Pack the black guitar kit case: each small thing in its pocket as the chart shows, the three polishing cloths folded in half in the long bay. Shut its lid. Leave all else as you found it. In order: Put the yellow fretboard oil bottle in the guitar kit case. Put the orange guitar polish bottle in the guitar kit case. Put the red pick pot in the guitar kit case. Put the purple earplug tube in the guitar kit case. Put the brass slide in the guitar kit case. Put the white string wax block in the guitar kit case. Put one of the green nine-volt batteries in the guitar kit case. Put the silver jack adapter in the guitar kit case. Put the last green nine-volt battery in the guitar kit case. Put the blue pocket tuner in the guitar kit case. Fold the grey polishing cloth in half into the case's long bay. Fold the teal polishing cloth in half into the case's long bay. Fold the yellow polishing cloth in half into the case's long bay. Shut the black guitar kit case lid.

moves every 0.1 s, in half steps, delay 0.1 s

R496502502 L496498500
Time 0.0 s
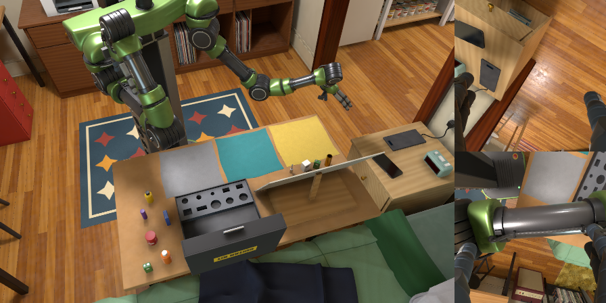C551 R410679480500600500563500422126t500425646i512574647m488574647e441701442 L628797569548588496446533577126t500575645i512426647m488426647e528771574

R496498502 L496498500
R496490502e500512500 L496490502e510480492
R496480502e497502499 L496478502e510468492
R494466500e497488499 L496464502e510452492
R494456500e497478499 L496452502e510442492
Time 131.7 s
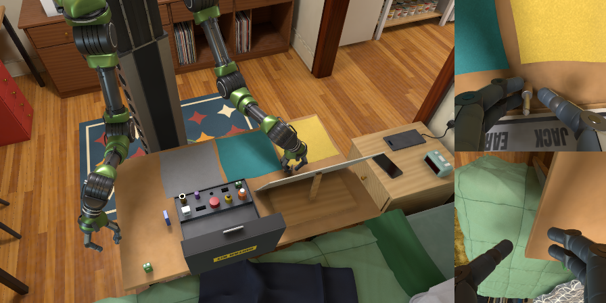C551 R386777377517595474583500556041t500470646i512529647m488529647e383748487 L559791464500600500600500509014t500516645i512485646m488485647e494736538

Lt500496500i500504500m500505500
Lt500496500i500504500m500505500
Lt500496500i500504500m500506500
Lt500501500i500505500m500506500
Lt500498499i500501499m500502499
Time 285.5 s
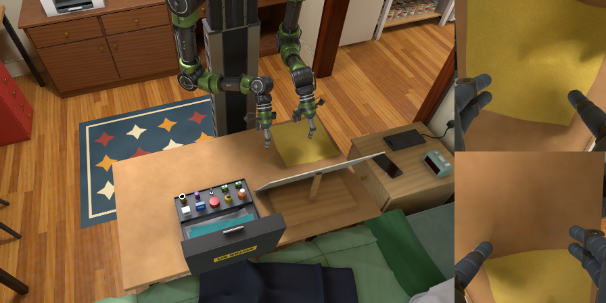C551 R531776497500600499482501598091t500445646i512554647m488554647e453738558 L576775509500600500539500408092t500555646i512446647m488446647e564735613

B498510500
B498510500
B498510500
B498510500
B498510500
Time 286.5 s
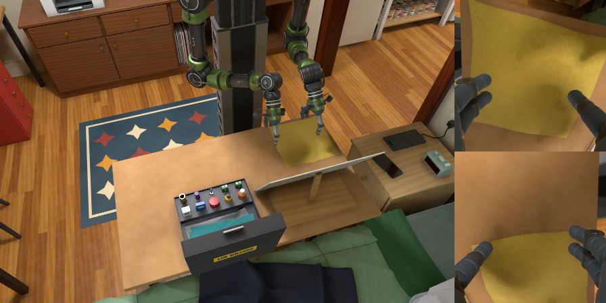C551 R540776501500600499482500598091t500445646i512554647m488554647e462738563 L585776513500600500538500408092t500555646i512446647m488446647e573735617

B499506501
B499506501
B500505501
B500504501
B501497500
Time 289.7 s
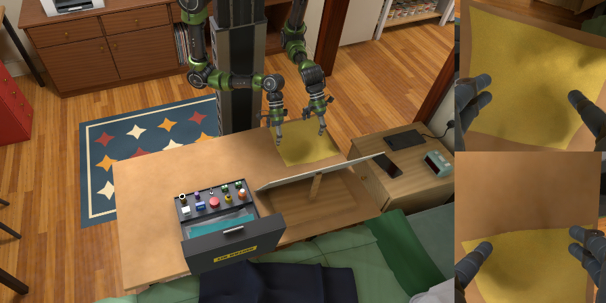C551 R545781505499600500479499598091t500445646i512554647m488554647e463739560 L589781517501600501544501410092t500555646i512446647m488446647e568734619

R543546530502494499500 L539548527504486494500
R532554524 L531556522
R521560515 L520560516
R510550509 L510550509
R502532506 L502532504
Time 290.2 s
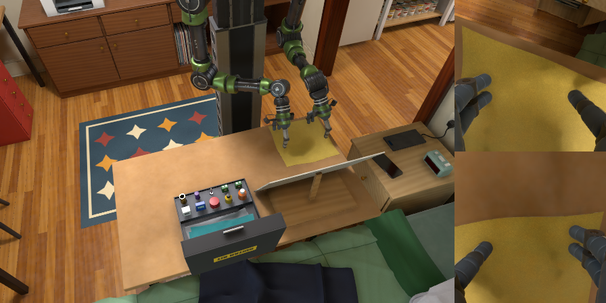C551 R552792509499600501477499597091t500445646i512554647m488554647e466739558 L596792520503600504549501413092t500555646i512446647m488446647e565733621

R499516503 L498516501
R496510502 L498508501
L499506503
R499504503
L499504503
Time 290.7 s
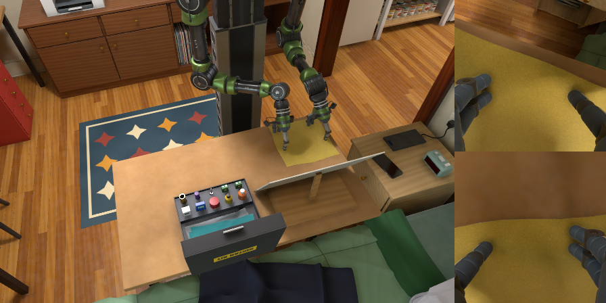C551 R552794509500600501477499597091t500445646i512554647m488554647e466739558 L596794520504600503549501413092t500555646i512446647m488446647e565733621

R499502503
hold
Lt500498500i500501500m500501500
Lt500494500i500503500m500504500
R499502503 Lt500492500i500505500m500506500
hold
R502504504 L499504503i500504500m500504500
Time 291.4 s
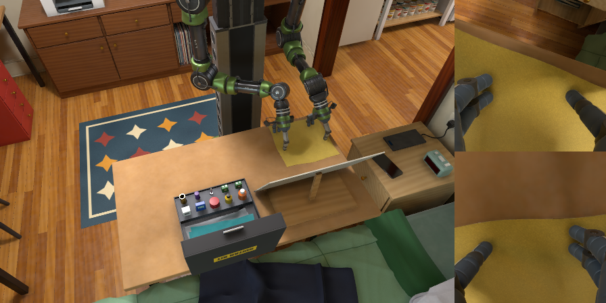C551 R552794509500600501477499597091t500445646i512554647m488554647e466739558 L596794520504600503549501413083t500549646i512449647m488449647e565733620

Lt500498500i500503500m500504500
Lm500503500
hold
Lt500499500
Lm500502500
Lt500498500m500503500
R500502504t500505500i500497500m500497500 Lt500494500i500504500m500506500
R499502507t500509500i500493500m500493500 L498502505t500490500i500507500m500509500
R499504509t500513500i500491500m500491500 L497502508t500488499i500508499m500511500
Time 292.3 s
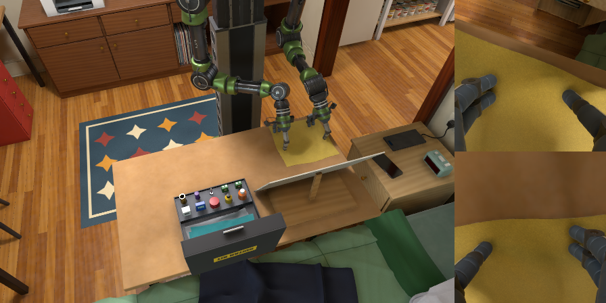C551 R552794509500600501477499597089t500446645i512553647m488553647e466739558 L596794520504600503549501413076t500546646i512454647m488452647e565733621

R498504510t500513500i500490500m500490500 L495504509t500488499i500509499m500511500
R498504510t500512500i500490500m500491500 L495504509i500507499m500510499
R498504510i500491500m500493500 L496502506i500505500
R497504508i500492500m500494500 L496502506t500501500i500501500m500505500
R497504508 L496502506t500504500i500498500m500500501
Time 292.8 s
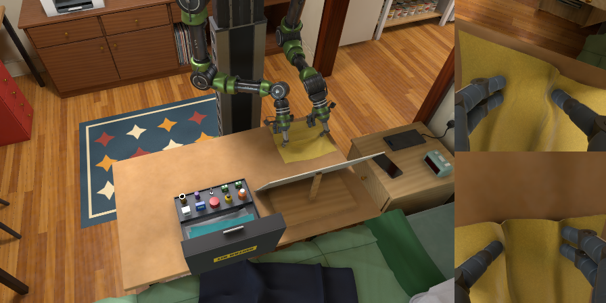C551 R552794510500600501477499597066t500459646i512544647m488542647e466739559 L595794522504600504549501413054t500534645i512464646m488462646e565733622

R497504508t500501500i500497500m500499500 L497502508t500507501i500496501m500497501
R498504510t500498500i500499500m500501500 L497502508t500504501i500497501m500497501
R498504510t500496500i500502500m500503500 L495502509i500499500
R496504510m500504500 Lm500496500
Rt500497500i500504500 L496504506
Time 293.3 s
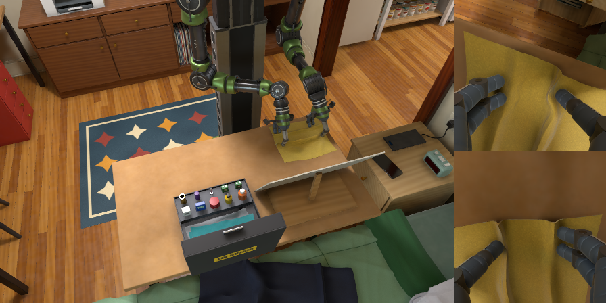C551 R551794511500600501477499597064t500458645i512540646m488539647e465739559 L595794523504600503549501413060t500540646i512461647m488464647e565732623

Ri500504500m500504500 Lm500496500
Ri500504500
Rm500503500
hold
R499502503503500501500m500502500 L497502503503500501500
R500498500512500504500 L498500501512498504500
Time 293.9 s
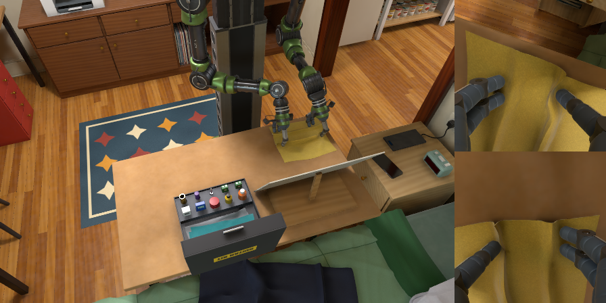C551 R551794512500600501477498597070t500456645i512543646m488543647e465739559 L595794523504600503549501413061t500540646i512462646m488462646e565732623

R499496498522500506500i500500501 L499496498522498506500m500499500
R500494496527500508500t500505500i500496500m500496500 L500494496527498508500t500495499i500503500m500504500
R500494496525500509500t500509500i500493500m500493500 L500496496525500509500t500491499i500506500m500508500
R501498497518500506500t500512499i500491499m500491499 L501498497518500508500t500488498i500508499m500510499
R499502498t500510499 L502500499t500491499m500507499
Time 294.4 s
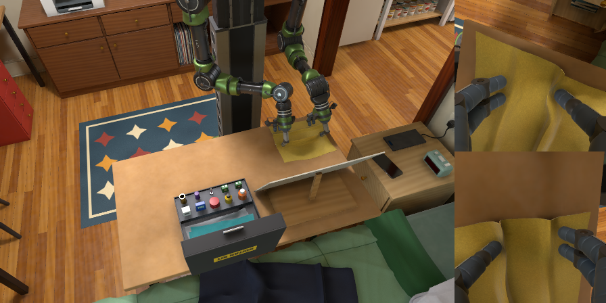C551 R552793511495599516477483596064t500459645i512540647m488540647e470739557 L595793522499598518549516415054t500536645i512465646m488465647e566735615

R499504498t500511498i500491499m500491499 L502502499t500490499i500508499m500508499
Rt500507500 Lt500502502i500499501m500499501
R501502497t500508500i500492500m500492500 L501502497t500503501i500499501m500499501
R500502496t500499502i500499501m500499501 L500502496t500502501i500499501m500499501
R502504495t500497501i500501501 L502504495t500497500i500503500m500503500
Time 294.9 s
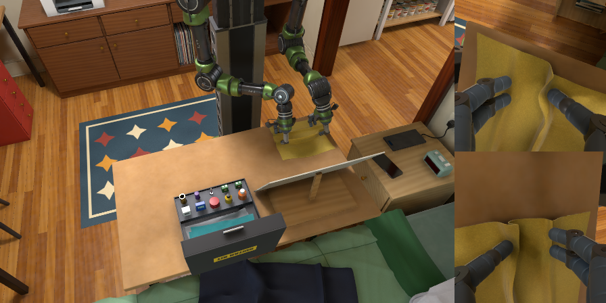C551 R552793510495598518477481595039t500472645i512528646m488529646e472739556 L595793522498598521549519415043t500530645i512469647m488470647e567736612

R500504496t500499501i500501501m500501501 Lt500493499i500506499m500506499
R500504496t500503500i500498500m500498500 L501504497t500490497i500508498m500508498
R500504496t500506499i500494499m500495499 L500504500497500499500t500493499i500506499m500506499
Rt500509498i500491498m500491498 Lt500493498i500506499m500506499
R498504501497500499500t500506499i500494499m500493499 L500504500497500497500t500497500
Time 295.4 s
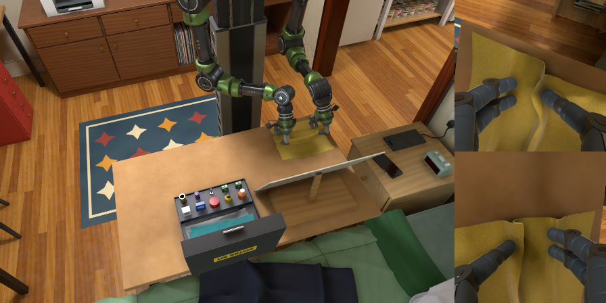C551 R552793509495598518477481595034t500475644i512527646m488527646e472738556 L596793521498598520549518415026t500521643i512477645m488477645e567736611

Rt500507498i500494499m500493499 L500504500497500497500t500504502i500497501m500498501
R499504503495500498500t500504500m500496500 L500504500495500498500t500501502i500500501m500500501
Rt500498502i500498501m500498501 Lt500501502
R498504501495500498500t500498502i500501501m500501501 L500502500496500500500t500498501i500503501m500503501
R498504501496500500500t500499502i500500502m500500502 L500504500t500498501i500503501m500504501
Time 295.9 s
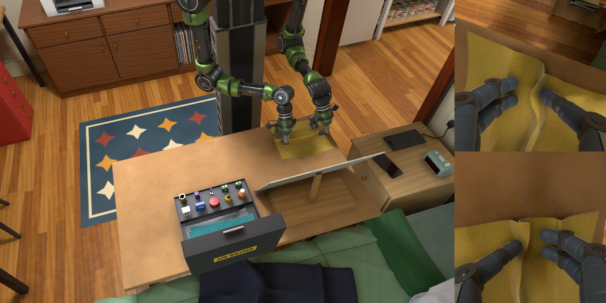C551 R552794509496599516477483596022t500481644i512520646m488520646e472739556 L596794520499599517550515415024t500520645i512478646m488479646e567736612

R498504501495500498500t500502501i500497501m500497501 L500504500496500500500t500496501i500504501
R499504503495500498500t500503501 L498504501495500498500i500505500m500505500
R499506503493500499500t500503501i500495500m500494500 L499506503495500498500t500495500i500506500m500506500
Rt500504501i500494500m500494500 L499506503495500498500t500494500i500506500m500506500
R498506505496500500500t500505500m500495500 L499506503495500498500i500505500m500506500
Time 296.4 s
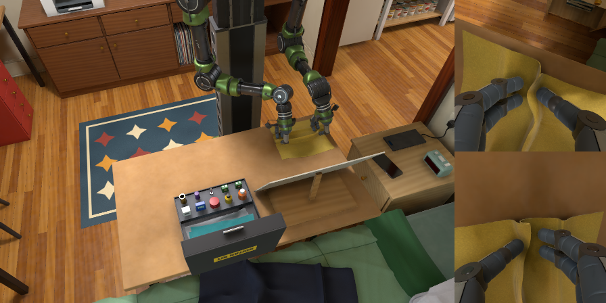C551 R552794508497599511477488597015t500484645i512517647m488516647e470739557 L596794519500599513550512414013t500515646i512484647m488485647e566735614

R498506505495500498500t500505500i500494500m500494500 L499506503t500494500i500506500m500506500
Rt500506500i500494500m500494500 L499506503496500500500t500494500i500506500m500506500
R498506505496500500500t500506500i500494500m500494500 Lt500494500i500506500m500506500
Rt500506500i500494500m500494500 L498506505497500499500t500493499i500506499m500507499
Rt500507500i500494500m500494500 Lt500492499i500506500m500508499
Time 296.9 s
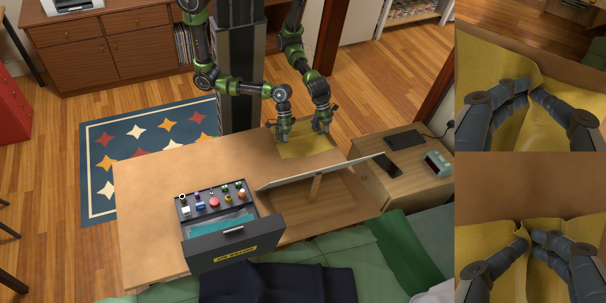C551 R552794508498600507477492597000t500490646i512508647m488508647e469739557 L597794519501600510550508414001t500510647i512493647m488491648e566735615

R497506503500500500500t500507499i500494499m500494499 L497508503t500496499i500506500m500509499
R497508503t500508499i500493499m500494499 L497508503500500500500i500507499m500504498
Rt500507497i500494498m500495498 Lt500492497i500505498m500508497
Rt500512494i500491496m500491496 L499508503t500487495i500508496m500511495
Rt500516492i500488494m500488494 Lt500483493i500510495m500514494
Li500511495
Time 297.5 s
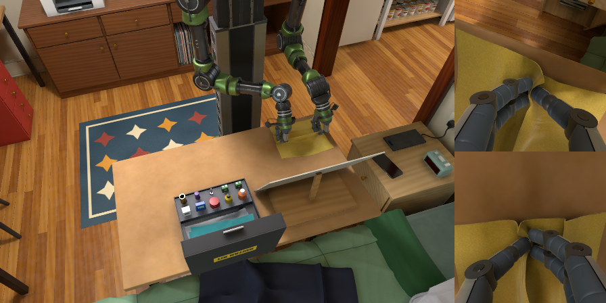C551 R552794508498600507477493597000t500491647i512506647m488505647e469739557 L597794519502600509550507414000t500508647i512494648m488492648e566735616

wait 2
R494494502500500500500 L498494501
R494480500499500498500 L495480498499500498500
R491458495498502496500 L491456495498502496500
R488440492496502495500 L488440492496502495500
R481430486495504493500 L482428488496502495500i500512494
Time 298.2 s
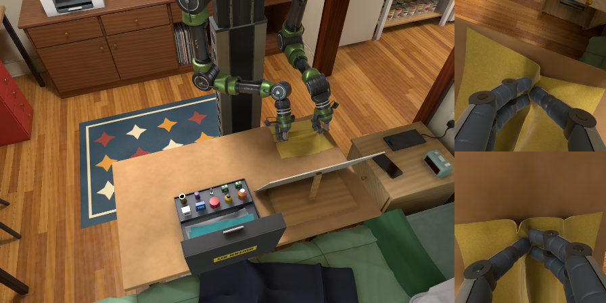C551 R551788507500600506477494597000t500491647i512506647m488505647e467739558 L596788518503600508549506413000t500508647i512493648m488494648e567735616

R475426482495504493500 L478426483496502495500
R470426476495504493500 L468426476496502495500
R464430472495504493500 L464430472496502495500
R461432469495504493500 L459432469495500493500
R456434468495506493500 L458432467496500495500
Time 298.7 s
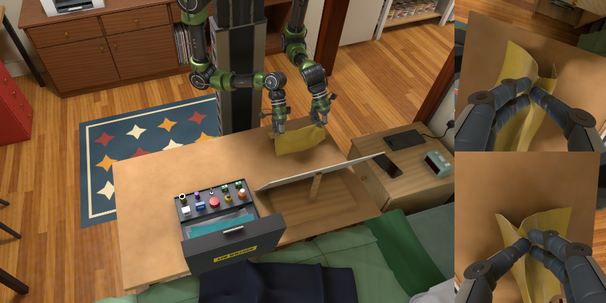C551 R546773502505600502480499598000t500491647i512506647m488505647e465739559 L591773513507600505548501412000t500508647i512493648m488494648e569736613

R454436467493506494500 L454436467496502495500
R451440466493506494500 L450440464496502495500
R445450462496504495500 L443450461496502495500
R442458459498504494500 L439458458
R436466455498504494500 L434466456498500496500
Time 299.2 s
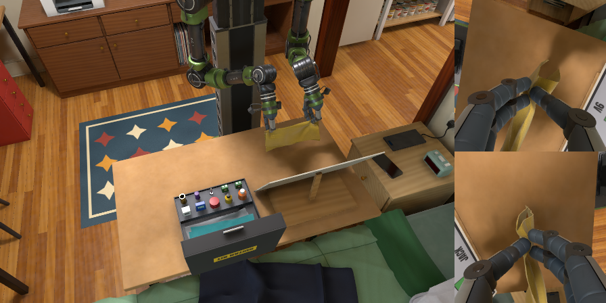C551 R534759493510599499484503599000t500491647i512506647m488505647e462739562 L579759504511599502547496412000t500508647i512493648m488494648e573738600

R433472454496504495500 L433470454
R433476454496504495500 L431474455498500496500
R434476456 L432476457
R440478460498502496500 L438478461499502498500
R447480466498502496500 L447480466499502498500
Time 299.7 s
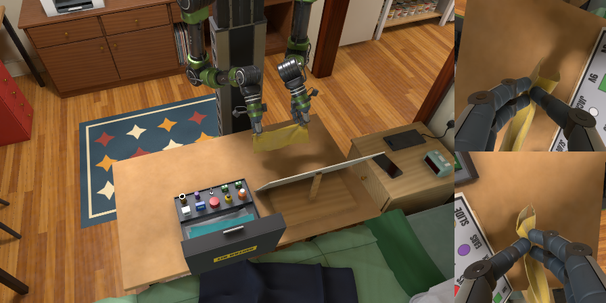C551 R520753483514599497486505599000t500491647i512506647m488505647e461738565 L565753494513599501547494412000t500508647i512493648m488494648e570739585

R461486473 L459486474
R471490482497502499500 L472490484
L484496492
hold
hold
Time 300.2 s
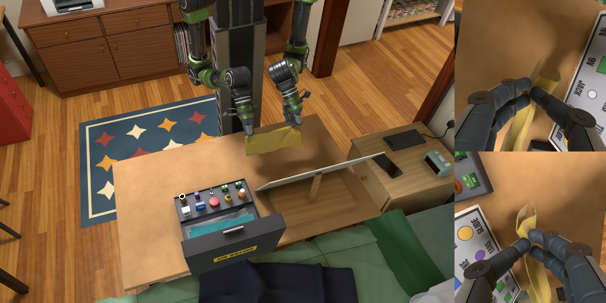C551 R514751478515599495488506599000t500491647i512506647m488505647e462738565 L559751490514599501547494412000t500508647i512493648m488494648e568738579

hold
hold
hold
hold
hold
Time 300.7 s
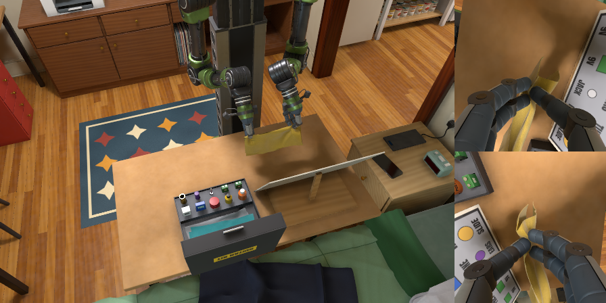C551 R514751478515599495488507599000t500491647i512506647m488505647e462738565 L559751490514599501547494412000t500508647i512493648m488494648e568738579

R502502504
hold
hold
hold
hold
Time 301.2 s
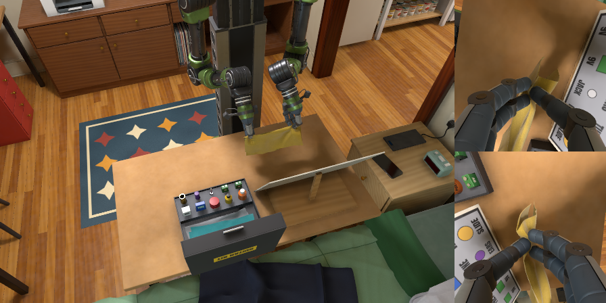C551 R514751478515599495488507599000t500491647i512506647m488505647e462738565 L559751490514599501547494412000t500508647i512493648m488494648e568738579

hold
hold
hold
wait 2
B501496500
B503487500
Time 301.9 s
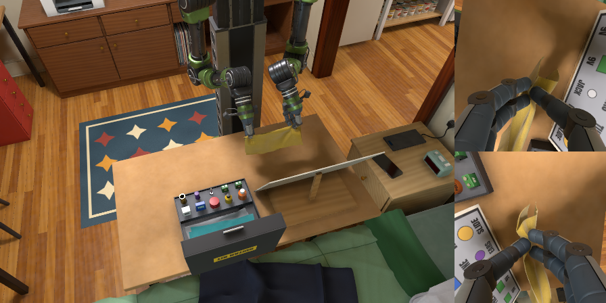C551 R514751478515599495488507599000t500491647i512506647m488505647e461738565 L559751490514599501547494412000t500508647i512493648m488494648e567738579

L496502502499500498500 B505475500
R493504499 B508464499
R488504498501500497500 B510454499
R491504499 L491500499 B512446499
B513440499
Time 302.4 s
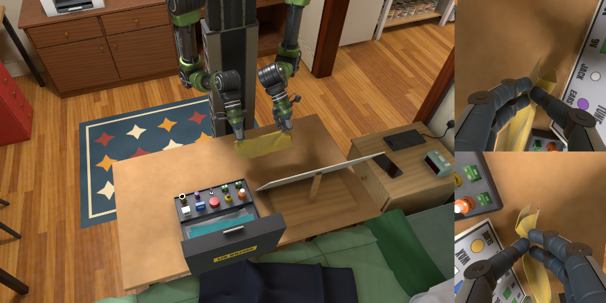C551 R499751470515599495488506599000t500491647i512506647m488505647e444738555 L543751481514599500546493412000t500508647i512493648m488494648e549738569

B514437499
B514436499
B514438499
B513441499
B512447499
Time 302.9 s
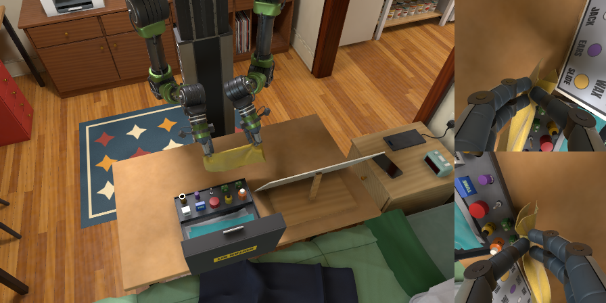C551 R468751453516599496488506599000t500491647i512506647m488505647e414738539 L513751464515599500546493411000t500508647i512493648m488494648e520738552

B510454499
B508464499
B506474500
B503486500
hold
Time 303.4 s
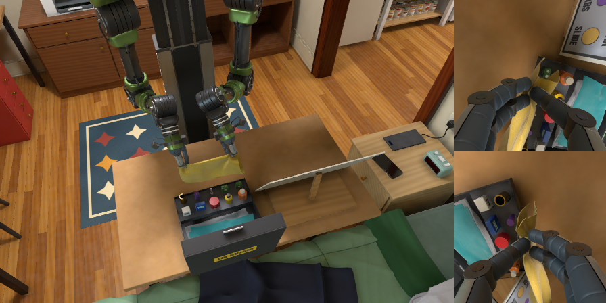C551 R450751443516599496488506599000t500491647i512506647m488505647e398738530 L494751454515599500546493411000t500508647i512493648m488494648e504738544

hold
hold
hold
hold
L496502500
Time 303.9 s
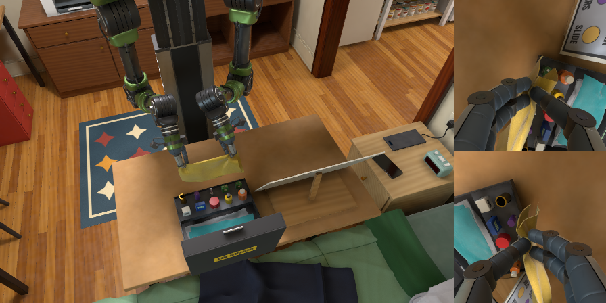C551 R450751444515599495488506599000t500491647i512506647m488505647e398738531 L495751455514599500546493411000t500508647i512493648m488494648e504738544

hold
hold
hold
R502500504 L502500504
hold
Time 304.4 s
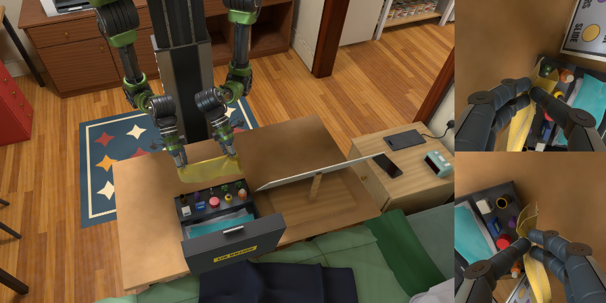C551 R450751443516599496488506599000t500491647i512506647m488505647e398738531 L494751454515599500546493411000t500508647i512493648m488494648e504738544

hold
hold
hold
hold
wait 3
R499498492 L498498494
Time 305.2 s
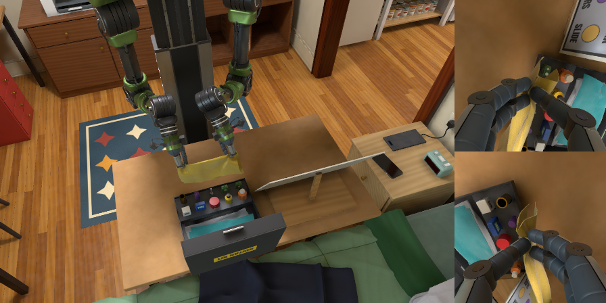C551 R450751443516599496488506599000t500491647i512506647m488505647e398738530 L495751454515599500546493411000t500508647i512493648m488494648e504738544

R498492479499502498500 L497494482
R497486462 L498488468501500497500
R497482451500502496500 L498484458
R499482440500504496500 L498482449500500496500
R501484435500504494500 L500484442500500496500
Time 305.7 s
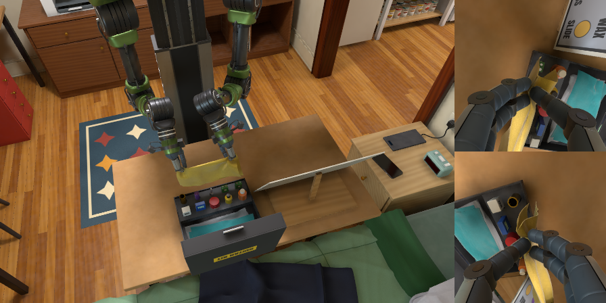C551 R449748435518598496490506599000t500491647i512506647m488505647e403739523 L494748447516599501546493411000t500508647i512493648m488494648e502737536

R508488432 L506488437
R513492432 L512492434
R518496430498500501500 L517496432
R521500431 L521500431
R521502431 L522502432
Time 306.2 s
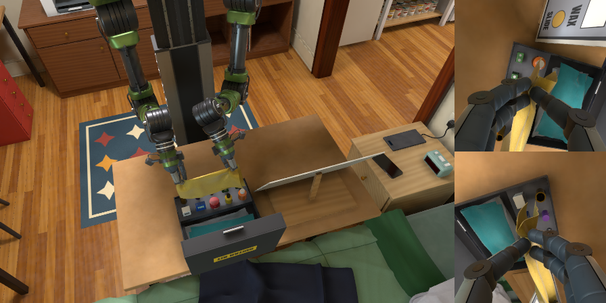C551 R452746419519598495491507599000t500491647i512506647m488505647e409737510 L496746432517598501546493411000t500508647i512493648m488494648e499733523

R520506433 L522506432
R520518438 L520518438
R516532446 L518532445
R514542460 L514544462
R509546475 L509546475
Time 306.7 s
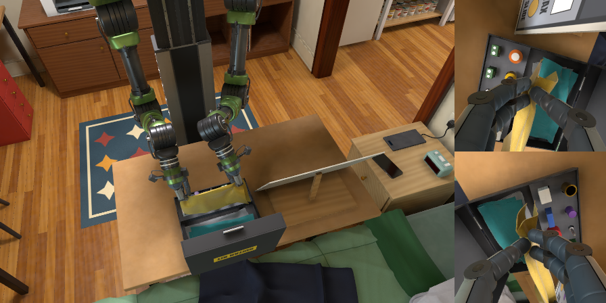C551 R456751406519598495491507599000t500491647i512506647m488505647e413735500 L500751418517598501546493411000t500508647i512493648m488494648e499729515

R505540487 L506540489
R502532495 L502532495
R501528502 L501528502
R499528507 L499528507
R499534507 L499534507
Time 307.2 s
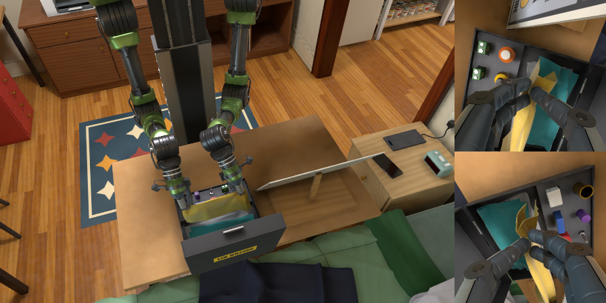C551 R457758404519598495491507599000t500491647i512506647m488505647e412735501 L501758417517598501546493411000t500508647i512493648m488494648e500730516

R501538502 L499538503500500500500
R503540492 L503538492
R508536482502500499500 L507536480503500501500
R509534475503500501500 L510534472
R509532470503500501500 L509532470503500501500
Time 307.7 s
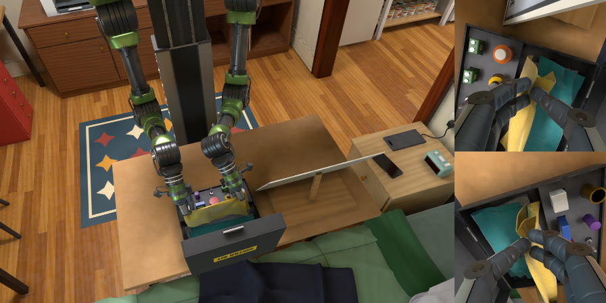C551 R458766401519598496491506599000t500491647i512506647m488505647e412735501 L502766414517599502546494411000t500508647i512493648m488494648e500729514

R509532470 L510532472
R510530472 L510530472
R509530475502500499500 L511530474501500502500
R508530473 L509530475
R508532473 L510530472
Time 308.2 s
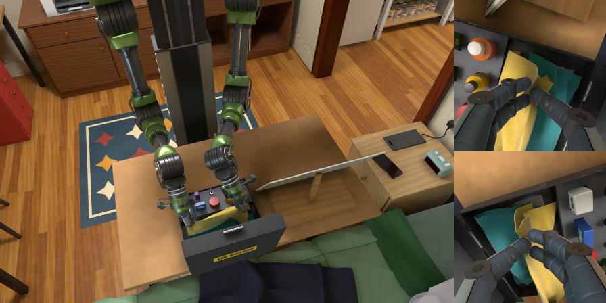C551 R459773394519598498491504599000t500491647i512506647m488505647e414733495 L504773407516599504546496411000t500508647i512493648m488494648e500726509

R509532470501500502500 L510532472502500499500
R509532470 L510532472
R509530470 L510532472
R510530472500500500500 L510530472501500502500
R508530473502500499500 L511530474
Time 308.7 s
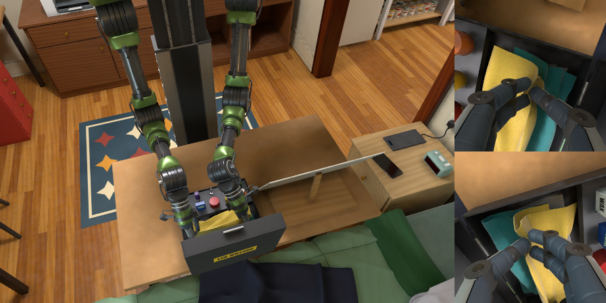C551 R462780387518598499491503600000t500491647i512506647m488505647e417731489 L506780400516599505546497411000t500508647i512493648m488494648e501722502

R510530472 L509528475
R510530472503500501500 L509528475502500499500
R510526472 L509524475
R509520475 L510518476503500501500
R506516482503502501500 L508514484
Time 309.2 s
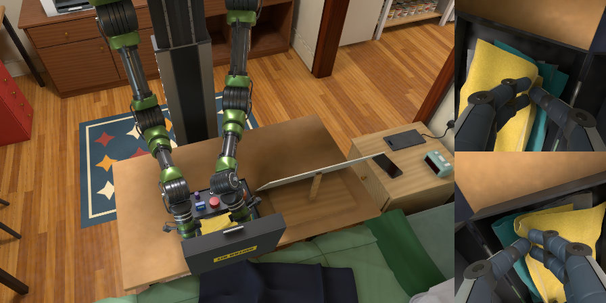C551 R464786380518598501491501600000t500491647i512506647m488505647e419727482 L508786394516598507546499411000t500508647i512493648m488494648e501716493

R504510488 L507508491
L504504498500500500500
hold
hold
hold
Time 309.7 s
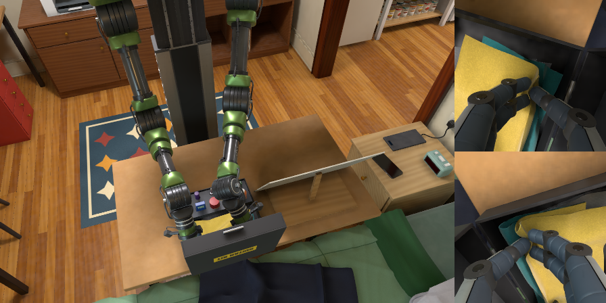C551 R464787378517598501491500600000t500491647i512506647m488505647e420725479 L509787391515599508546500411000t500508647i512493648m488494648e501713490

R502502499501498502500 L502498504497500499500
R501502493503498501500 L501498502
R504502488505498502500 L502498499495500498500
R504500488 L504498498495500498500
R505500487505500502500 L504500498495500498500
R504502490505500502500 L504498498495500498500
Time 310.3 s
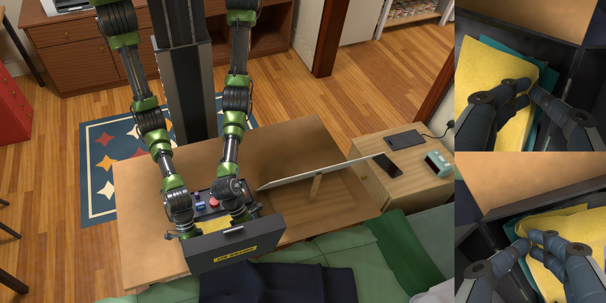C551 R465788376516599504490497599000t500491647i512506647m488505647e422722474 L509788390516599505546497411000t500508647i512493648m488494648e501713490

R504500490 L504498498
R502500495
R501500497
L502496506
hold
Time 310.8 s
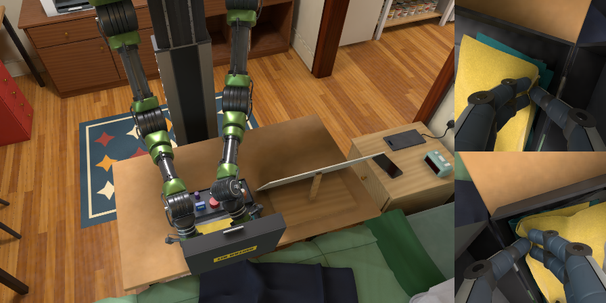C551 R465788374515599507490495599000t500491647i512506647m488505647e423720471 L509788389517598504546495411000t500508647i512493648m488494648e500712489

R500498504
hold
R499496507499500498500 L502494510
R496488517494500496500 L500486515503500501500
R493474529490502496500 L498476520505502502500
R488462540490502496500 L495464530
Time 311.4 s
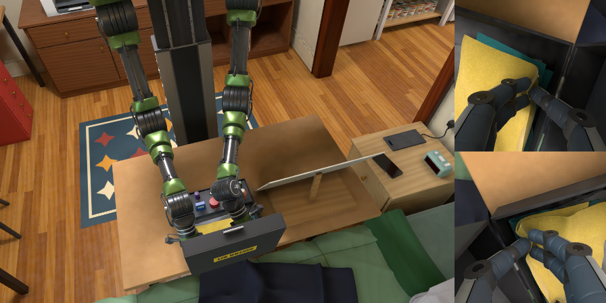C551 R465787375517598505490497599000t500491647i512506647m488505647e421723475 L509787389517598505546496411000t500508647i512493648m488494648e501712490

R488454544492500497500 L491456536501500502500
R488452544495500498500 L489452541498500501500
R488454544496500500500 L487452542497500499500
R487454542496500500500 L488454544497500499500
R487454542 L488454544497500499500
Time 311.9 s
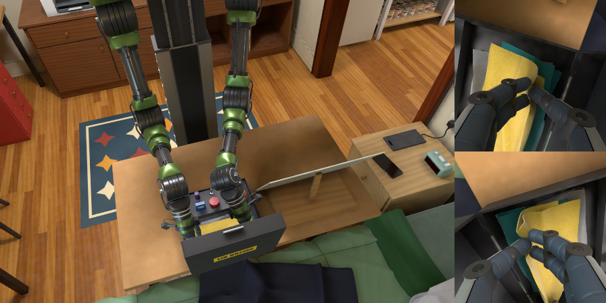C551 R463777383518598499491503600000t500491647i512506647m488505647e418729486 L507777396516599504545497411000t500508647i512493648m488494648e501720499

R488452540497500499500 L490452543496500500500
R490450539497500499500 L490450539
R490448534497500499500 L490448534497500497500
R492444527496500500500 L492446527497500497500
R498446510495500498500 L498446512495500498500
